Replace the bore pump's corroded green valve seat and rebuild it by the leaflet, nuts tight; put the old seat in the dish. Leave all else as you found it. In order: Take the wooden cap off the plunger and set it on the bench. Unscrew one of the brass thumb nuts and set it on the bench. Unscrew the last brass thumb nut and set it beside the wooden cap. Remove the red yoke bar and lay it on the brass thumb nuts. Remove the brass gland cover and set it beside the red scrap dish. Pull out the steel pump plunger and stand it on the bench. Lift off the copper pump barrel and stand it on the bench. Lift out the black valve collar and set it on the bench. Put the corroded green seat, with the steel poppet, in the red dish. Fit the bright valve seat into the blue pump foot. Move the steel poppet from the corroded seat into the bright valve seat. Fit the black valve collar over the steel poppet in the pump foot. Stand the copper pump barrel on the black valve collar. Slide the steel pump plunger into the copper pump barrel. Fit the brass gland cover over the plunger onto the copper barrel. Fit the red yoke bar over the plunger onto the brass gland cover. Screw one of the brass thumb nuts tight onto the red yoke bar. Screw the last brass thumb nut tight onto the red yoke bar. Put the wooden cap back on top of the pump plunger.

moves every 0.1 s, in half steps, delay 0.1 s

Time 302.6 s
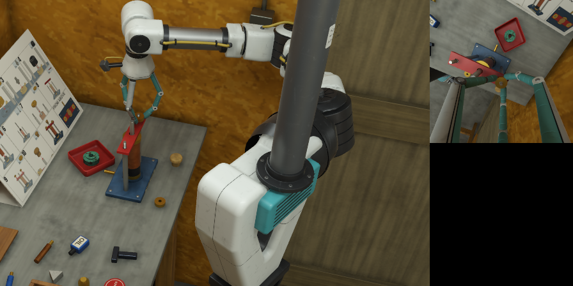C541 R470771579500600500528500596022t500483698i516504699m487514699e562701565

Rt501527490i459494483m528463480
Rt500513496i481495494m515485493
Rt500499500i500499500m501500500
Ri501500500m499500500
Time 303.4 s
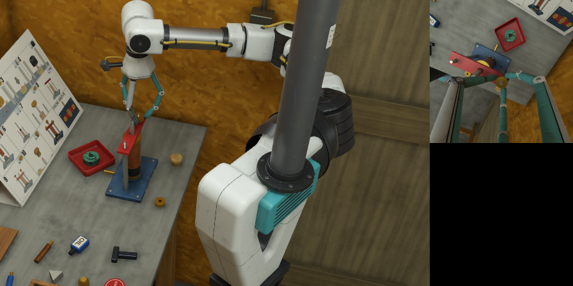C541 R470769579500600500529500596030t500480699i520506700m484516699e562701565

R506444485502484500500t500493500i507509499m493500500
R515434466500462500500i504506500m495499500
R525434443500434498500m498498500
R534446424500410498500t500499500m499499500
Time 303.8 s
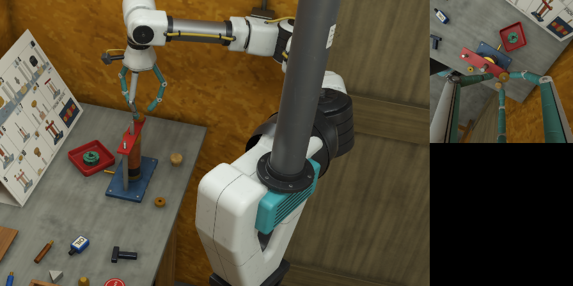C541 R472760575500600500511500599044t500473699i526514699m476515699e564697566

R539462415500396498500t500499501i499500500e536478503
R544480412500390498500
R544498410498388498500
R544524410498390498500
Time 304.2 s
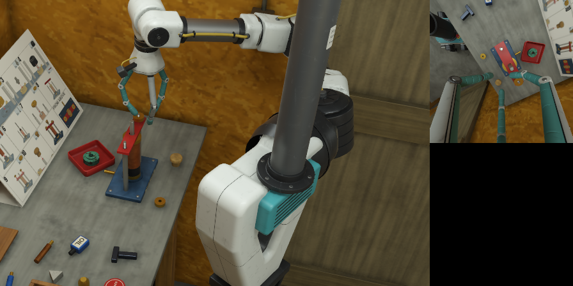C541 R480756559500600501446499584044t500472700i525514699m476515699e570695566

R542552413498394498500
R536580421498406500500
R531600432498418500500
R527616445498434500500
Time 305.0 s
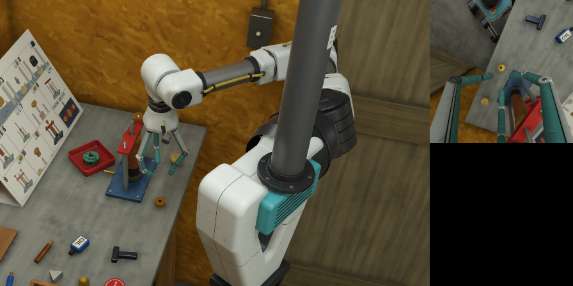C541 R487788542500600500404500526044t500472700i525514699m476515699e576707563

R506598489
R503572492
R501550496
R501530496
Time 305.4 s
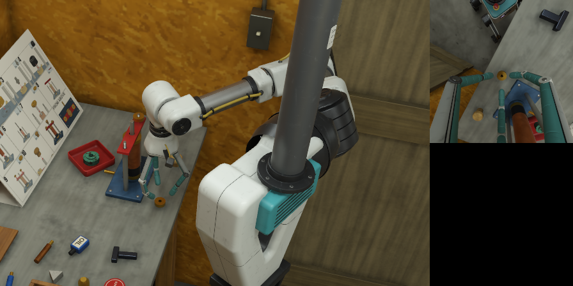C541 R488802541500600500402500522044t500472700i525514699m476515699e575713561

hold
hold
hold
R498498498
R498506500
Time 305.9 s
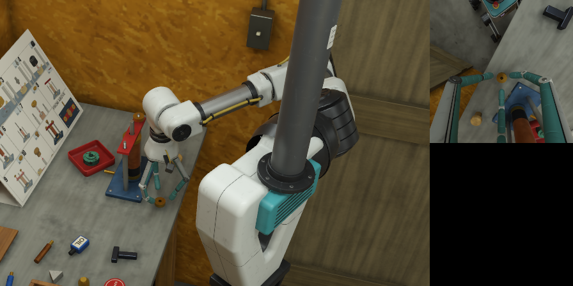C541 R488804541500600500402500522044t500472700i525514699m476515699e575713561

R498516500
R498528500
R500534498
R500532498
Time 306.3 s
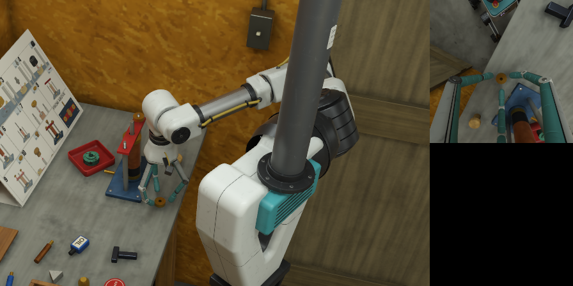C541 R488808542500600500402500522044t500472700i525514699m476515699e575715560

R501524496
hold
hold
R500500498
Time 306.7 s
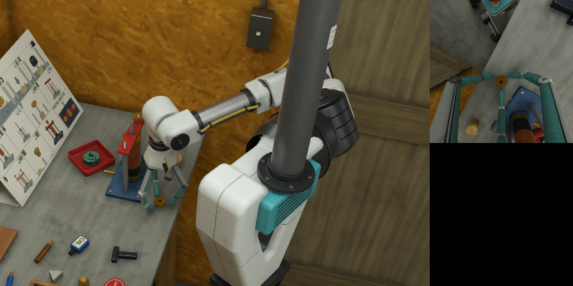C541 R488811542500600500402500522044t500472700i525514699m476515699e574717560

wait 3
Rt500503500i498499500m502498500
Rt500506500i496498500m504497500
Ri496498500
Rt500506500i496498500m504498500
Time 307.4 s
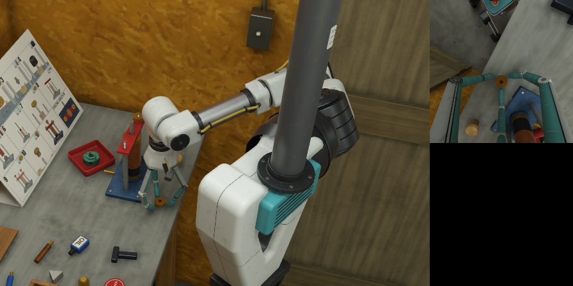C541 R488812542500600500402500522037t500476700i522513699m479512699e574717560

Rt500506500i496498500m504498500
Rt500506500i496498500m504498500
Rt500506499i496498500m504498500
Rt500502499i499499499m501499499
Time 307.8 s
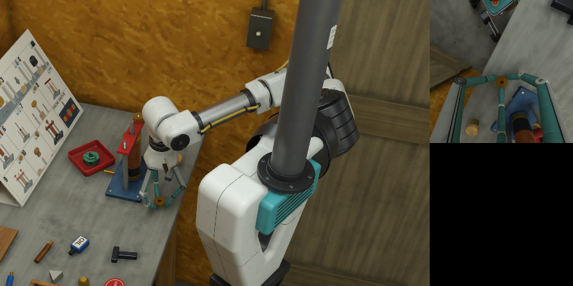C541 R488811542500600500402500522027t500482700i518511700m482511700e575717560

Rt500509497i490494496m510493496
Rt500516494i481489492m519488492
Rt500520492i476486490m524485490
R501498496t500519493
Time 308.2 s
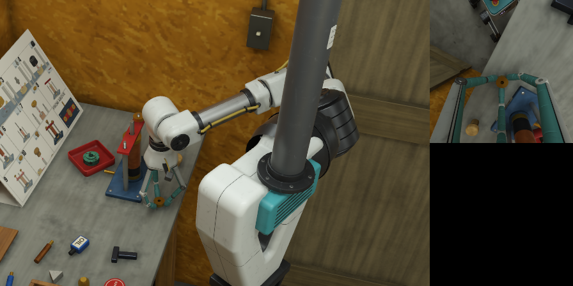C541 R488812542500600500402500522024t500484699i517510699m484510699e575717560

Rt500517494
hold
hold
R500486498
R500474498
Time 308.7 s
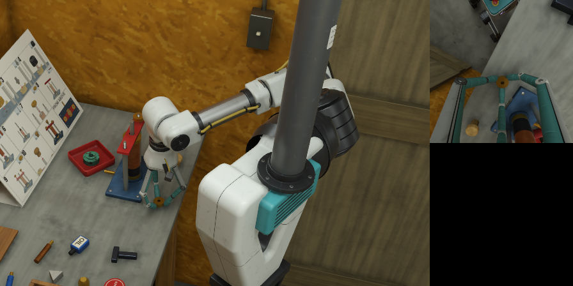C541 R488812542500600500402500522024t500485698i517511699m484511699e575717560

R500450498
R500428498500498500500
R498400498500492500500e510452516
R496378499500484500500
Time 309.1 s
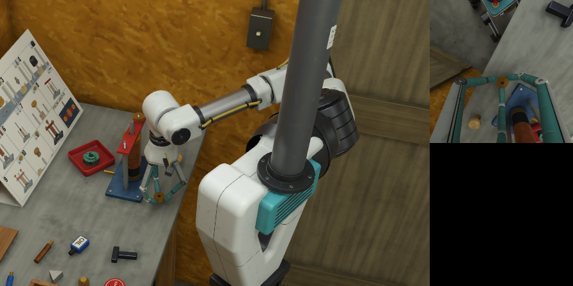C541 R488801542500600500402500521024t500485698i517511699m484511699e576713561

R492364499500468500500
R486358500500448500500
R481360503500426498500
R477370505500408498500
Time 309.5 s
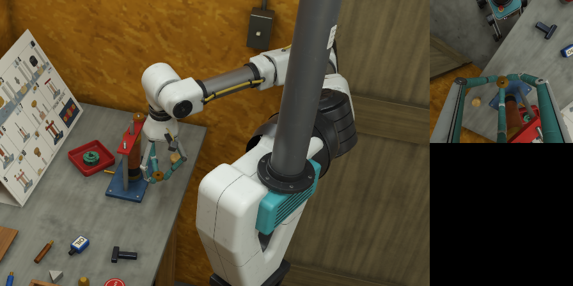C541 R486779543499600501400499496024t500485698i517510699m484511699e575703564

R475388506498394498500
R473406506498386498500
R473424506500382498500e476460509
R471440506500380500500
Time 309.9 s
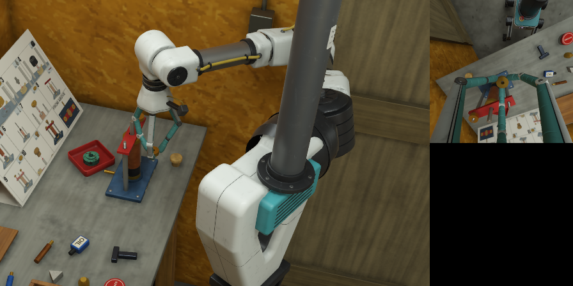C541 R482764544500600500416500446024t500485698i517510699m484511699e570696566

R471456508500378500500
R472468508500378500500t500516495i476486491m524485490
R471480508500378500500
R471488508500378500500
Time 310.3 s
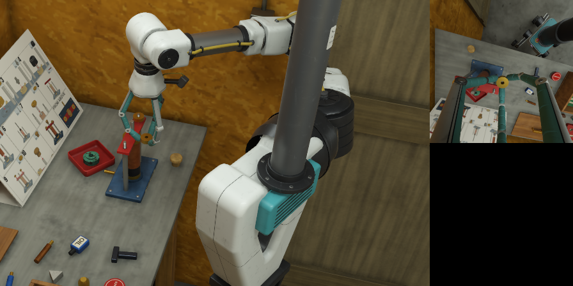C541 R478757546500600500470500405024t500485698i517510699m484511699e566693566

R472494508502378500500
R472496508502378500500e484492502
R473496506502378500500
R471496508500378500500
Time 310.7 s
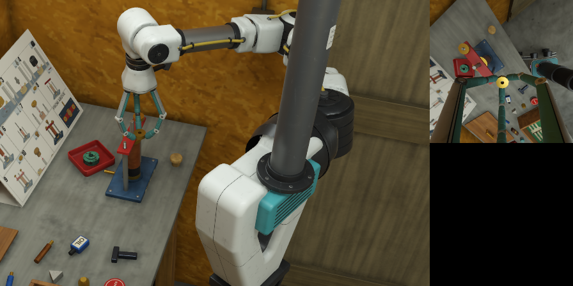C541 R473757547500600500537500407024t500484699i517510699m484511699e561692567

R471498506500378500500
R471502508500378500500
R472506508500378502500i475487490
R473512506500382502500e482500497
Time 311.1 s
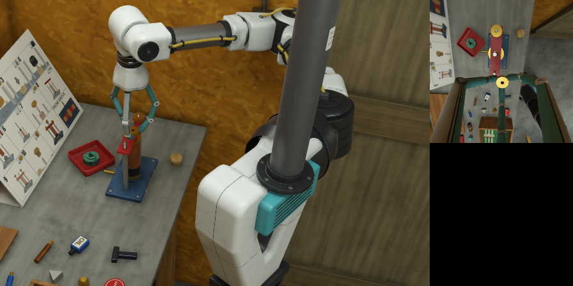C541 R468757549500600500588500452024t500484699i517510699m484511699e557692566

R479520505500404502500
R484524502502432500500
R492520499502460500500
hold
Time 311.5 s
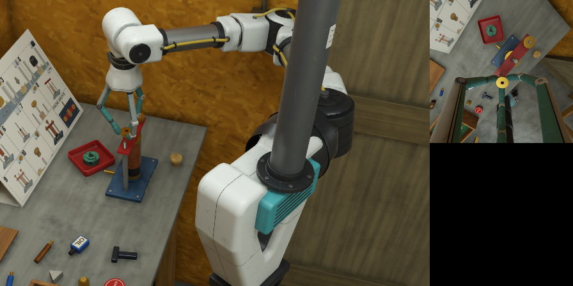C541 R465761550500600500600500502024t500484699i517510699m484510699e555693566

hold
hold
hold
R500498498
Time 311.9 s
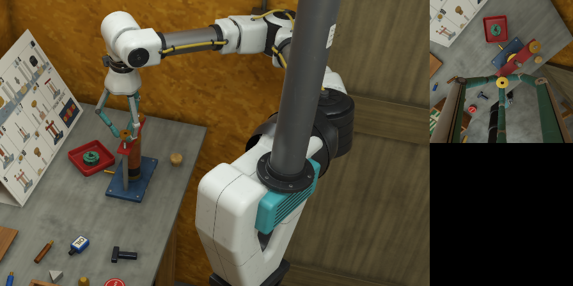C541 R464762551500600500600500507024t500484699i517510699m484510699e555693566

R498500498
R498504498
R497506495
R497506495
R499506496
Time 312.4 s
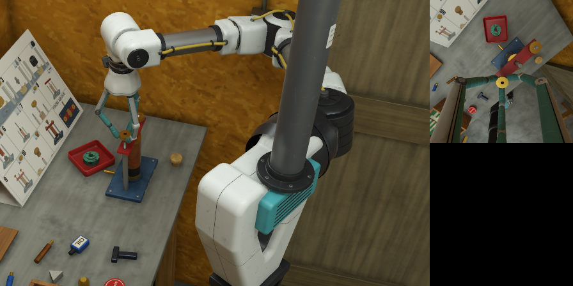C541 R464763551500600500600500507024t500484699i517510699m484510699e554694566

R498508498
R500508498
R500508498
R500508498500500500500
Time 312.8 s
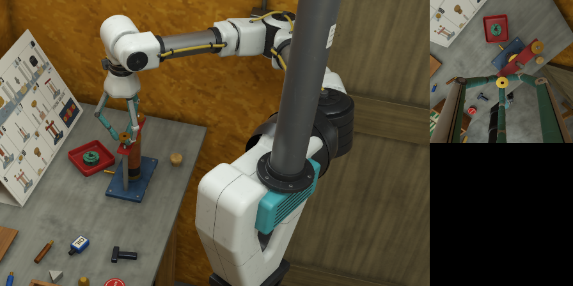C541 R464765551500600500600500507024t500484699i517510699m484510699e554694566

R501510496
R501510496
R501510496
R501508496
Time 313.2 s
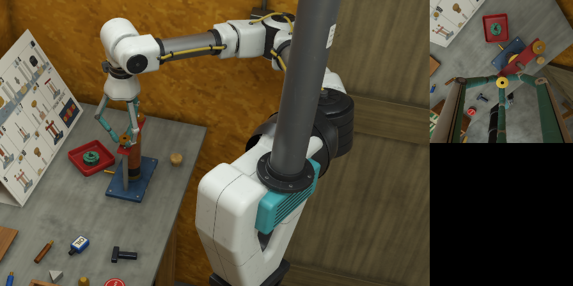C541 R464766551500600500600500507024t500484699i517510699m484510699e554695566

R501508496
R500508498
R500510498
R500510498
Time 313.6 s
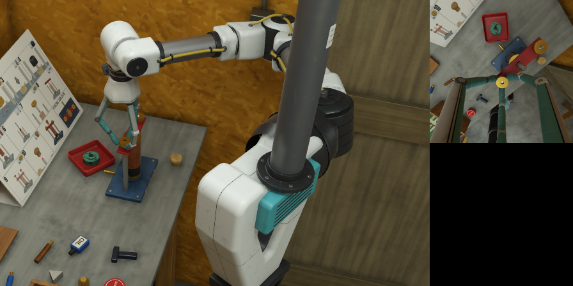C541 R464768551500600500600500507024t500484699i517510699m484510699e554696565

R501508496
hold
R500504498
hold
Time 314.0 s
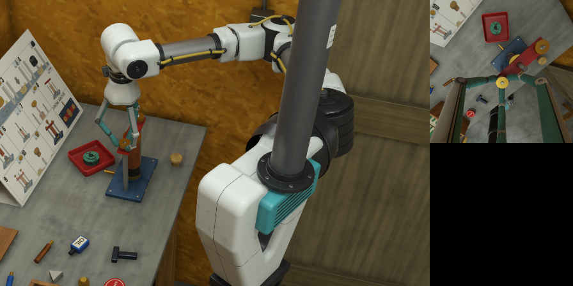C541 R464769551500600500600500507023t500485699i517510699m484510699e554697565

R500498498
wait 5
R501498496500502500500
R501498496500516500500t500522492i468482485m532481485
R501498496500534500500t500524491i466481484m533480483
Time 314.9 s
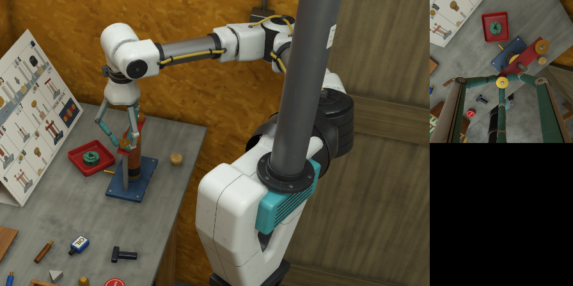C541 R464769551500600500600500503023t500485699i517510698m485511698e554697565

R501498496500570500500
R500498498500602500500i465483484m532479484
R500498498500624500500
R501498496500634500500
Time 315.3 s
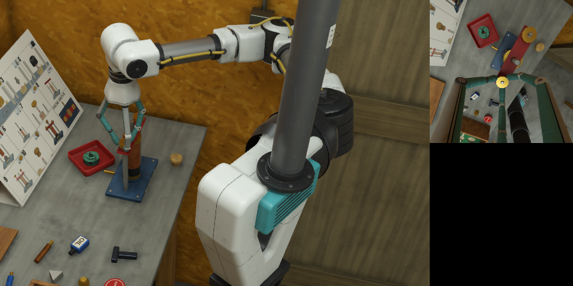C541 R464769551500600500586500450023t500484699i517509699m485511698e554698565

R499498496500638500500e502508498
R499498496500638500500
R499498494500638500500
R499498494500638500500i463484483m530478484
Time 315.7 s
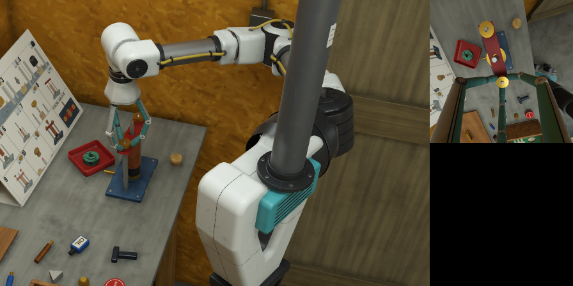C541 R464769551500600500526500403023t500484699i518509699m486511698e554700565

R499498494500638500500
R497498493500638500500
R497498493500638500500e500510498
R495498493500640500500
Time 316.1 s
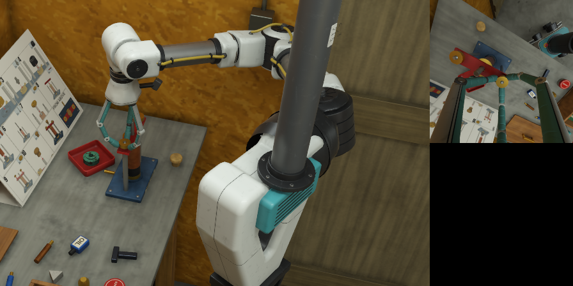C541 R464769551500600500459500409023t500484699i517509698m485510698e554702564

R495498493500640500500
R495498493500638500500
R495498493500638502500i464485484m530480485
R495498495500638502500e505514497
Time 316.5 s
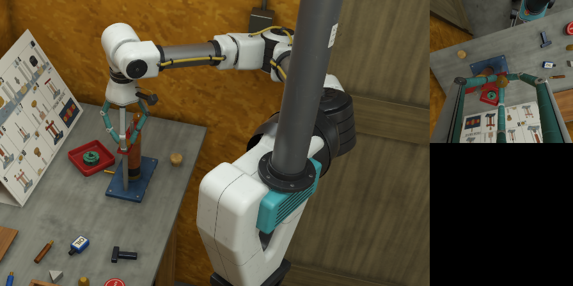C541 R464769551501600500407500464023t500483699i516509698m485508698e554704564

R495498495502638502500
R495498495502638500500i466485485m532481485
R494498497500638500500
R494498497500640500500e503514496
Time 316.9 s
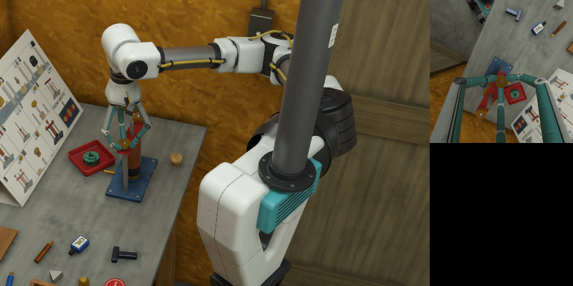C541 R464769550501600500409500540023t500483699i515509698m483508698e554707563

R494498497500640502500
R494498497502640502500i468484485m534483484
R496498497502638502500
R496498497502638500500i470483486e503516496
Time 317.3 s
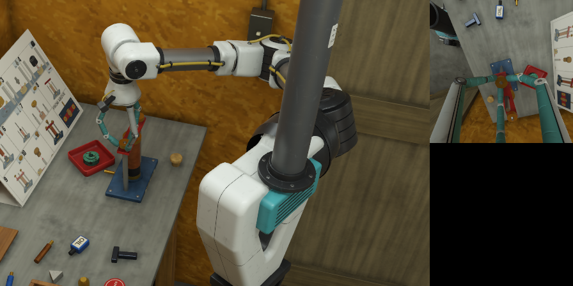C541 R464769550500600500464500593023t500483699i514510698m483508698e554710562

R496498497500638500500
R496498497500638500500t500526491i469482485
R496498497500638500500
R496500497502632500500
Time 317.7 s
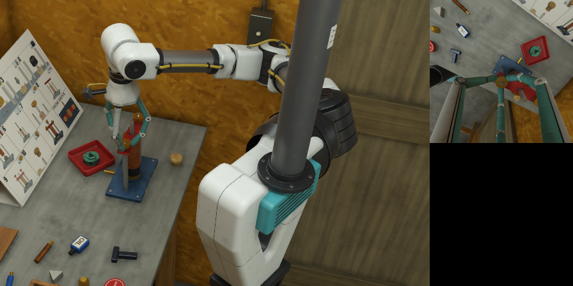C541 R464769550500600500549500587023t500484699i515510698m483509698e553713561

R498500498502596500500e505510497
hold
R498498498
hold
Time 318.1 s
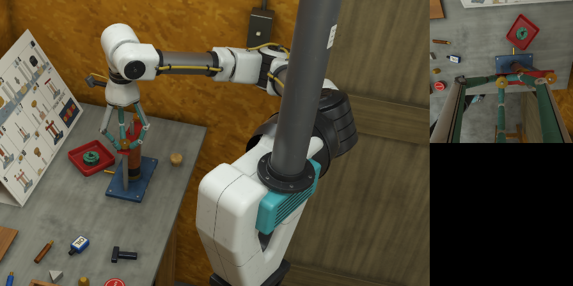C541 R464769550500600500574500568023t500484699i515510698m484510698e553714561

R498498498500502500500
hold
hold
R498500498500496500500t500513496i483490494m518490493
R498500498500488500500t500501500i500500501m500500501
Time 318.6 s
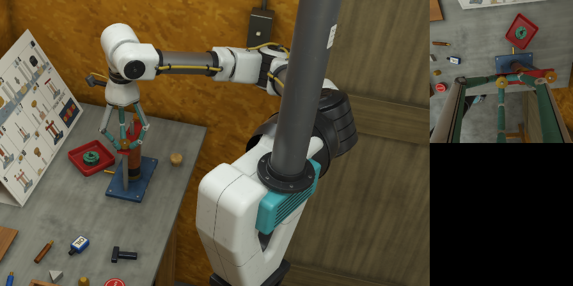C541 R464769550500600500574500567023t500484699i516510698m483510698e553714561

R498498498500470500500t500499500i501500500m499500500
R500498498500446500500t500498500i501500500m499500500
R500496498500416502500i501500499m500501499
R503492496500390502500t500498500i502501500m500502500
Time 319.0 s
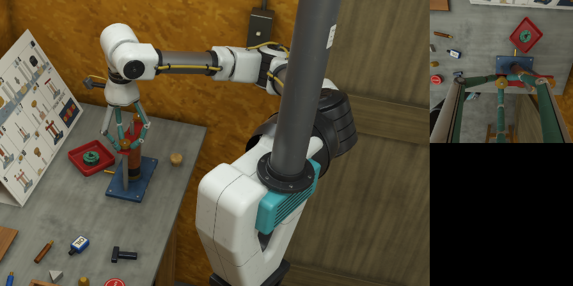C541 R464770551500600500555500584029t500481699i517511699m480511699e553713561

R503488496500374502500t500493500i504502500m498503500
R503486496500366500500m496502500
R500488498500364500500m498501500e505474509
R500492498500362500500i501500500e505474509
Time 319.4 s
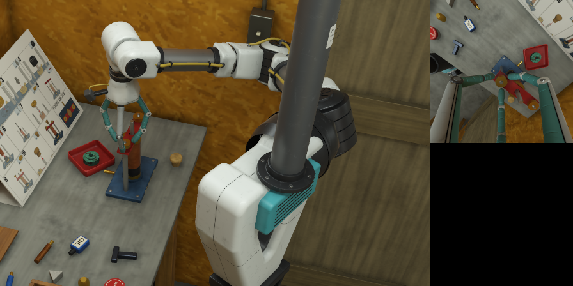C541 R464768550500600500485500599038t500475699i521513699m477513699e554710562

R500496498500362500500
R503498496500364500500i501500501
R503496496500364500500
R501496496500364500500
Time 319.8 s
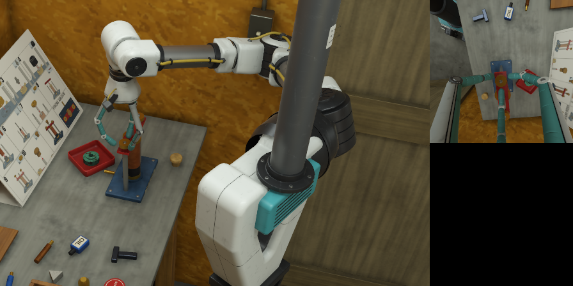C541 R464768551500600500420500560039t500474699i522513700m478513699e554707563

R500498498500362500500
R500498498500362500500e505482505
R502496498500364500500
R503496496500364500500
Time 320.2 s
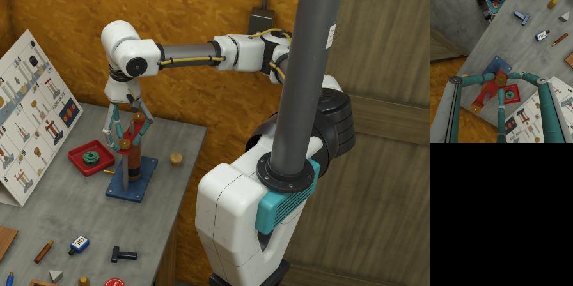C541 R464768551500600500401500487039t500474699i522513700m478513699e554704564

R501498496500364500500
R501496496500362500500
R501498496500362500500
R501498496500362500500e505484505
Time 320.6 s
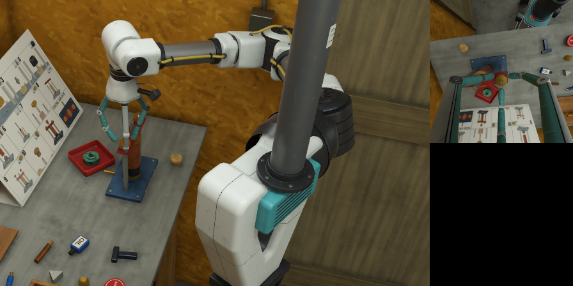C541 R464768551500600500438500421039t500474699i522513700m478513699e555703564

R501498496500364500500
R500496498500364500500
R501498496500364500500
R500496498500364500500
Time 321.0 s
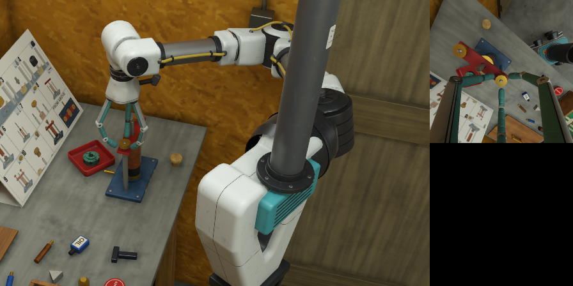C541 R464768551500600500511500401039t500474699i522513700m478513699e555700565

R500498498500362500500
R500498498500362500500e506486503
R501502496500362500500
R501504496500364502500
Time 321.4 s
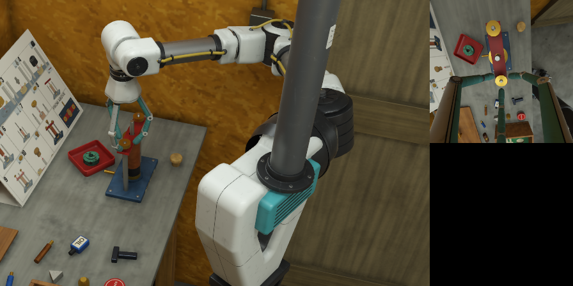C541 R464768551500600500578500437039t500474699i522513700m478513699e555698565

R501506496500364502500
R500506498500370500500
R500504498500406500500
R498502498500448500500
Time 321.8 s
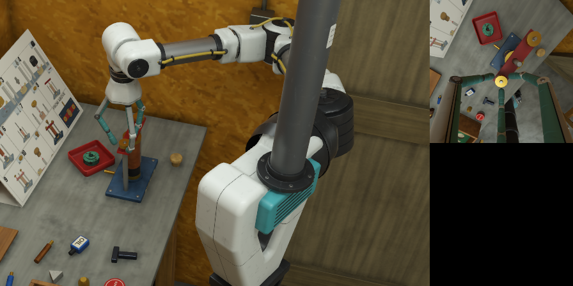C541 R464769551500600500600500503039t500474699i522513700m478513699e555698565

hold
R501498496
hold
hold
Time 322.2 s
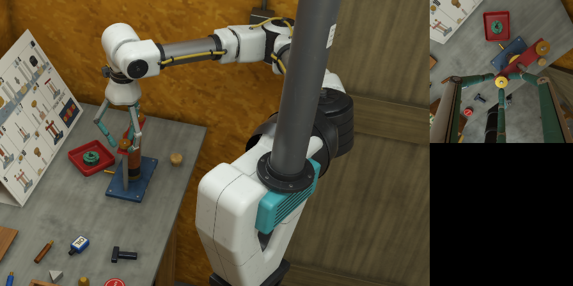C541 R464769551500600500599500512039t500474699i522513700m478513699e555698565

Rt500504501i495497500m503498501
R500498498500502500500
R500498498502508500500t500505500i495497500m504498500
R500498498502518500500t500506500i495497500m505497500
R501498496500536500500t500506500i495497500m505497500e504498501
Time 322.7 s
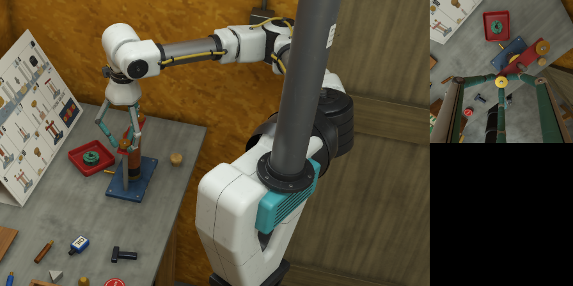C541 R464769551500600500600500509029t500479700i517510700m481511700e555698565

R501496496500558500500t500501500i500500499m501499500
R501498496500588500500t500510496i486493494m512492495
R501498496500616500500t500521492i472485488m524485489
R501498496500634500500t500529488i463480482m533480483
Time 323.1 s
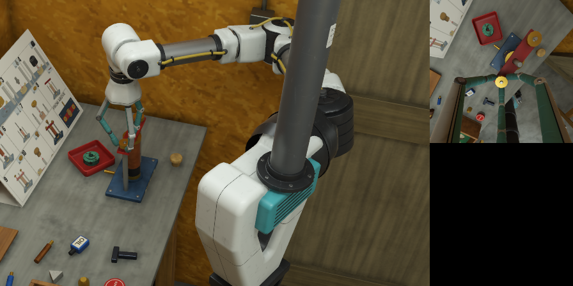C541 R464769551500600500596500474024t500482699i517509699m484510699e555699565

R501496496500642500500t500524491i468483486m528482487e504510499
R501496496500646500500t500523491i469484486
R501496496500646500500t500520493i472486489m524484490
R501496496500646500500t500519493i474487489m522485490
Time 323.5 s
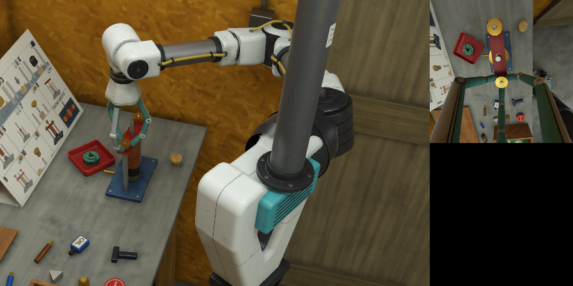C541 R464770551500600500539500408023t500483699i516509699m485510699e555701565

R501496496500646500500
R501496496500648500500e500510498
R501496496500648500500
R499496496500648498500
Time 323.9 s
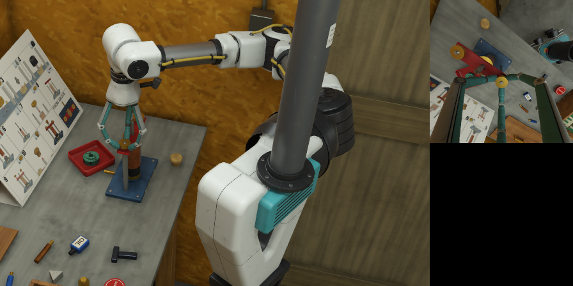C541 R464770551500600500468500405023t500482699i516509699m484510699e555703564

R499496496500646500500t500520493i472485488m525485489
R499496496500646500500t500519494i474486490m523486490
R501496496502646500500e503514496
R499496496500648500500t500521492i471485487m526484488
